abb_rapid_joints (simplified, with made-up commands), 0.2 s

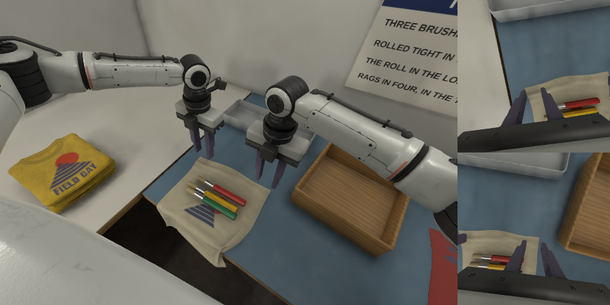R joints 76 -5 -82 65 73 -93 77, 477 75 61, 0 0 -100, -16 -99 0, 39. L joints 88 49 -101 89 89 -78 31, 502 289 50, 0 0 -100, -16 -99 0, 39. Torso joints 379. Base. Head 25 48. Camera 141 33 527, 61 28 -74, 42 -91 0
T_ROB_R: MoveAbsJ [75.9,-4.6,-81.6,65.1,73.2,-92.7,77.3], v10, fine, tool0;
T_ROB_R: g_MoveTo 38.7;
T_ROB_L: MoveAbsJ [88.0,49.3,-100.5,89.3,89.0,-78.1,31.3], v10, fine, tool0;
T_ROB_L: g_MoveTo 39.3;
Set_torso [379.4];
Set_base [0.0,0.0,0.0];
Set_head [25.1,48.0];

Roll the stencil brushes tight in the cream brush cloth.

T_ROB_R: MoveAbsJ [74.9,-5.9,-82.3,62.1,72.2,-91.0,75.8], v100, fine, tool0;
T_ROB_L: MoveAbsJ [87.9,48.4,-102.3,88.1,89.1,-76.2,31.0], v60, fine, tool0;
Set_torso [378.3];
Set_head [25.3,48.0];
